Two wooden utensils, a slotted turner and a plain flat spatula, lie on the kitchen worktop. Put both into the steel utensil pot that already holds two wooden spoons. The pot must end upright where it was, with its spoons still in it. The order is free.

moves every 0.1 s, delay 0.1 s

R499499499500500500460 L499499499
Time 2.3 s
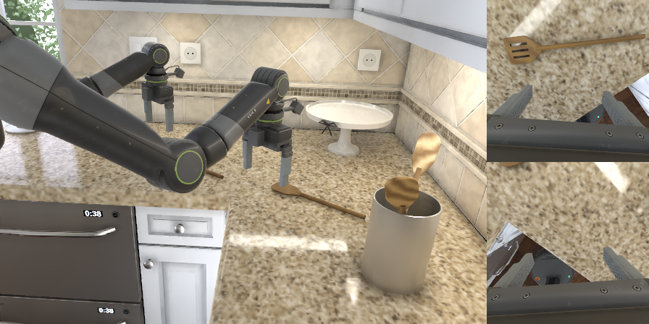C524 R513605469500600500567500426110e468576416 L435605556500600500567500426110e378576516

R503501504501501497460 L502492502502500497500
R510504512504504493460 L506480506506500492500
R515507519506506490500 L510470510510500489500
R518508523507506488463 L512465512511500487500
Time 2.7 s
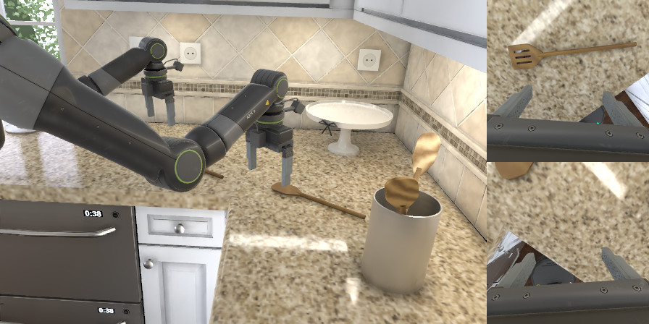C524 R518607474509600504563498422091e467575418 L437598559510599509567500426110e377575517

R519509524507507487500 L513462513512500485500
R520509524507507487500 L514462514512500485500
R520509524507507487500 L514462513512500485500
R521508524508507486500 L514461513512500485500
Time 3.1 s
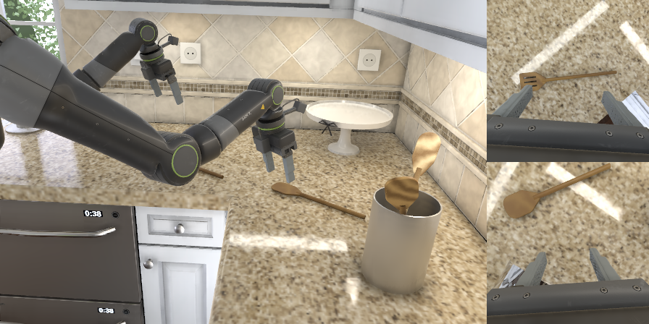C524 R527612485528595512554495416068e464574422 L444581565531591526567499426110e376574519

R520508524508507486500 L513460513512500485500
R520508524507507487500 L513460512512500485500
R518507522507506488500 L512463511511500486500
R516505518506505489500 L510468510510500488500
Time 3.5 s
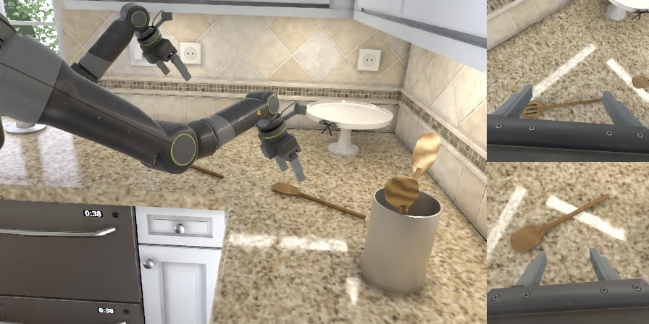C524 R536616496546587518544495410068e463570428 L450565571549577541566497425110e375572522

R510503511504504492500 L506478506507500492500
R503500504 L502490501
R499499499
hold
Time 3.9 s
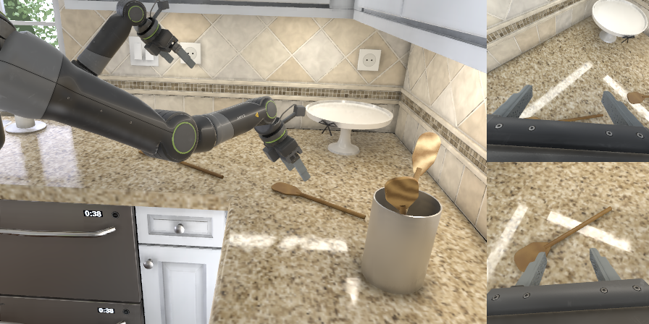C524 R539617499553583519540496409068e463567431 L452559573555570546566497425110e375571523

R498499497501500500500
hold
hold
L499499498
L499499497
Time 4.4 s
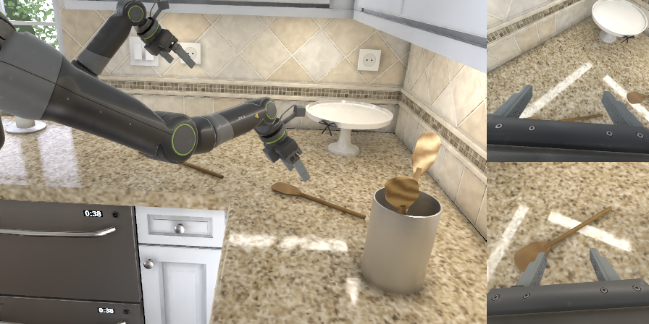C524 R539617499553583520540496409068e463568431 L452559573555570546566497425110e375571523

hold
hold
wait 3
Re503497503 L499498499e503499502
Le504500503
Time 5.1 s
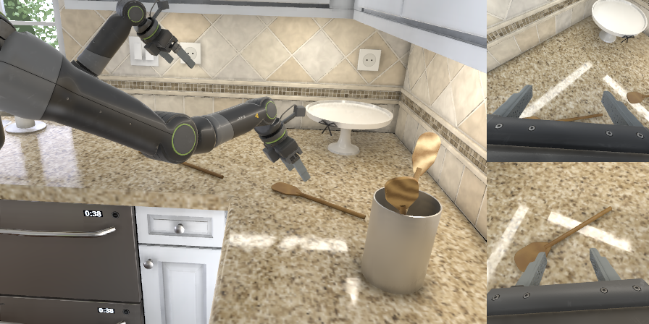C524 R539617499553583520540496409068e463568431 L452559572555570546566497425110e375571523

hold
R499498498e503501503 Le504501503
Re503505503 Le505502504
Re503507503 Le505503504
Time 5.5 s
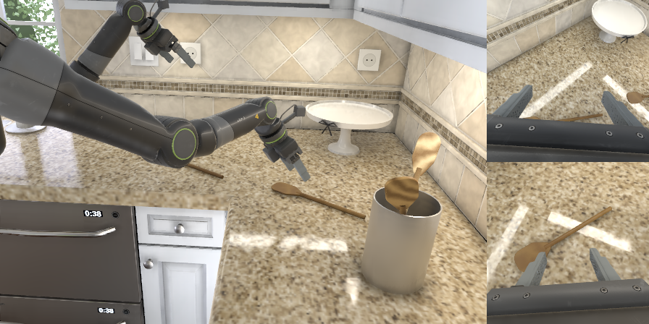C524 R539617499553583520540496409068e463572430 L451559572554570546566497425110e376573524

Re503506503 Le506502504
Re503506503 Le506503504
Re504507503 Le506503505
R499498498e504508503 Le506503505
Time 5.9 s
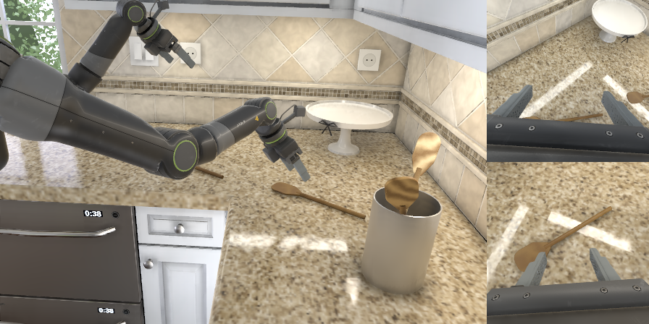C524 R539617499553583520540496409068e463578430 L452559573555570546566497425110e377575526

Re504509503 Le507503505
R499498498e504510504 Le507503505
Re505510504 Le507504505
Re505510504 Le507503505
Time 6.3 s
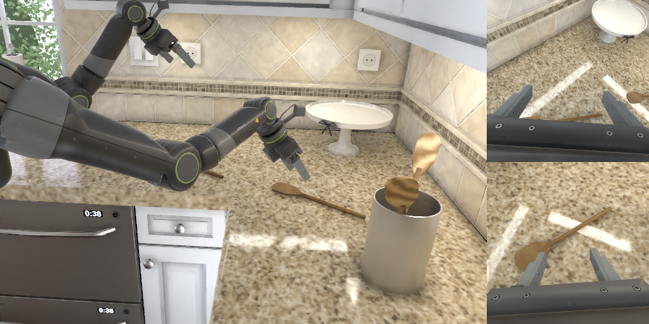C524 R538617499553583520540496409068e465585431 L452559572554570546566497425110e379577528

Re505509504 Le507503505
Re505509504 Le507503504
Re505509504 Le507503504
Re505509505 Le507503503
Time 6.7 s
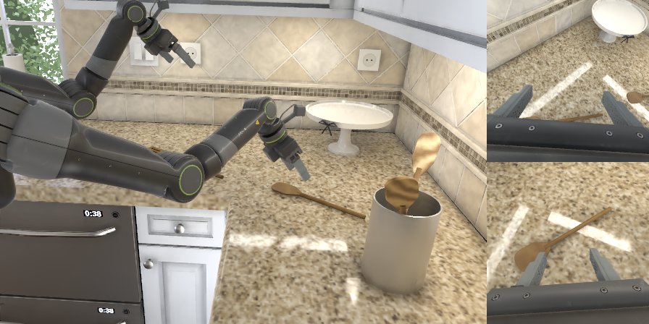C524 R539617499553583520540496409068e466591431 L451559573554570546566497425110e382579531

Re505508505 Le507503503
Re505508505 Le506502503
Re505507505 Le506502502
Re505507505 Le506502502
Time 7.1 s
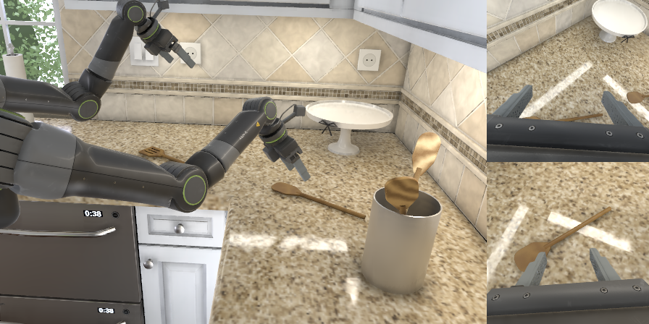C524 R539617499553583520540496409068e468596432 L452559573554570546566497425110e384581532

Re505507505 Le506502502
Re505507505 Le506502501
Re505506505 Le506502501
Re504506505 Le505502500
